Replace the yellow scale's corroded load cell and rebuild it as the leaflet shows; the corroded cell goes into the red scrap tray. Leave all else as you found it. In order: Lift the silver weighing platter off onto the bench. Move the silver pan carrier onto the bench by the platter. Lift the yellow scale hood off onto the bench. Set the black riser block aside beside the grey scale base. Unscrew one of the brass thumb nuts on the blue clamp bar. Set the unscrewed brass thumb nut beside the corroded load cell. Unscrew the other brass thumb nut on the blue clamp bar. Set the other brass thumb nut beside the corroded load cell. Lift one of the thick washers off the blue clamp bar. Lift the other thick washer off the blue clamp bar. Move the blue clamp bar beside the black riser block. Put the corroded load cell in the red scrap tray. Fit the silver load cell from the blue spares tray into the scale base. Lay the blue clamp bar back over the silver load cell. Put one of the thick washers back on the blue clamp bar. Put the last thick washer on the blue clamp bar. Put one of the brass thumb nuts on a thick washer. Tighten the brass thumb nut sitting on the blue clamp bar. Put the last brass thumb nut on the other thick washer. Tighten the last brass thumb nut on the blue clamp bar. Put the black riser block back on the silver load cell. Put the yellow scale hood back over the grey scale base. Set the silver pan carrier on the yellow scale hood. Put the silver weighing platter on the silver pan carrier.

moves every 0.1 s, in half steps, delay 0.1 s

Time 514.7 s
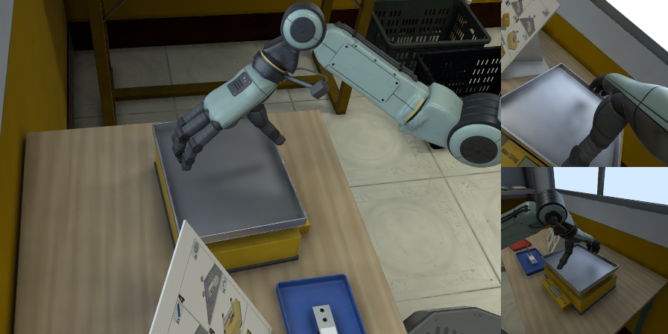C547 R509698439503600494408500461115t520465635i527646635m505647635r484648631e610667432

R490500443500490500500 B500500476
R490500443498490500500 B500500477
R490500443498490500500 B500500477
R491500445500492500500 B500500477
R489498447500492500500 B500500478
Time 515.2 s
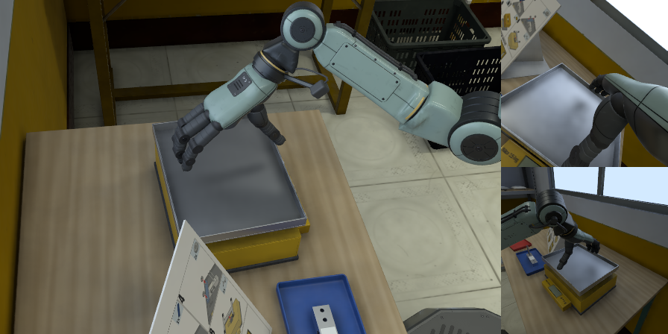C547 R509698439503600494408500461115t520465635i527646635m505647635r484648631e611667433

R489498445500490500500 B500500478
R491500445500490500500 B500500478
R492500449498492500500 B500500479
R492500449498492500500 B500500480
R490500449500492500500 B500500480
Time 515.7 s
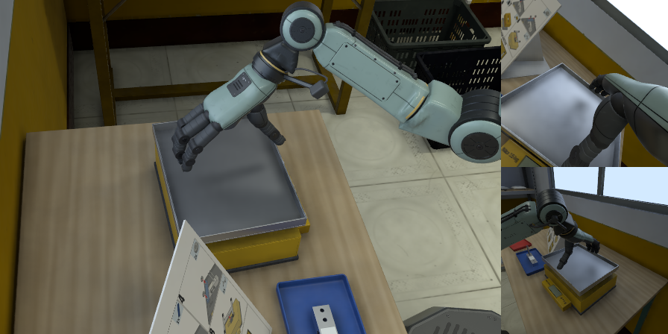C547 R509698439503600494408500461115t520465635i527646635m505647635r484648631e611667434

R490500451500492500500 B500500480
R491498453500492500500 B500500480
R493498452498492500500 B500500481
R493500452498492500500 B500500482
R491500455500494500500 B500500482
